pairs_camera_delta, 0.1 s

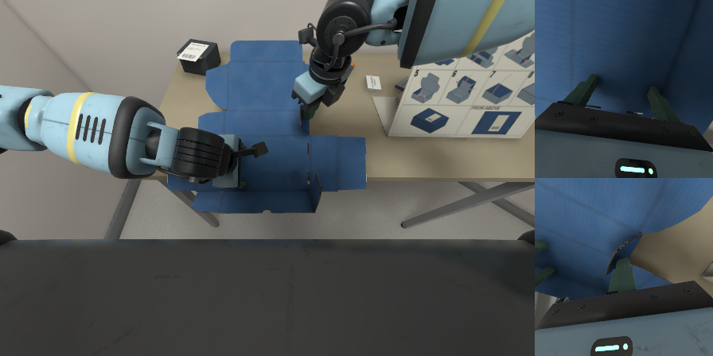R 105 -163 448, -3 29 96, 79 -58 20, 0. L -70 -33 491, 19 2 98, -1 100 -2, 89. Base. Head 0 62. Camera 445, 0 -47 -88

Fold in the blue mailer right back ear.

R: position x=-17 y=-2 z=+17 rotation rx=-3.5 ry=+4.2 rz=+7.5 | L: position x=+0 y=-1 z=+7 rotation rx=+0.7 ry=+0.0 rz=-0.1 grip=+1 | base forward=+0 left=+0 turn_left=+0.0 | head pan=-0.1 tilt=-0.1
